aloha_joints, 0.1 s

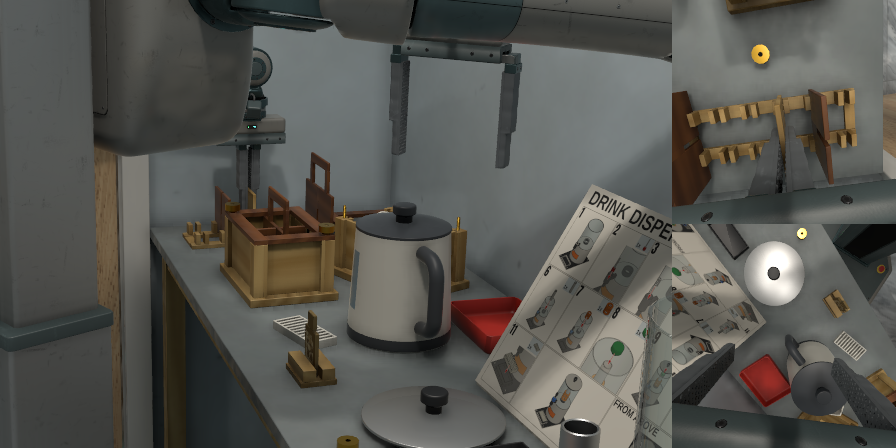R joints 83 43 -76 139 -87 100 -104, 406 -176 309, 0 0 -100, -35 94 0, 128. L joints 52 55 -62 81 70 -82 87, 616 476 67, 0 0 -100, -91 42 0, 5. Torso joints 778. Base. Camera -662 -1063 597, 67 69 -27, 72 -69 3
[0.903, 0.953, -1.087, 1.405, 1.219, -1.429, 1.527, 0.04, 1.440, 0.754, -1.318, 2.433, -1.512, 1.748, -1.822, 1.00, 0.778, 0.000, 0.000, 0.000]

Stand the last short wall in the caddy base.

[0.940, 0.972, -1.070, 1.452, 1.239, -1.490, 1.543, 0.00, 1.440, 0.754, -1.318, 2.434, -1.512, 1.748, -1.822, 1.00, 0.778, 0.000, 0.000, 0.000]
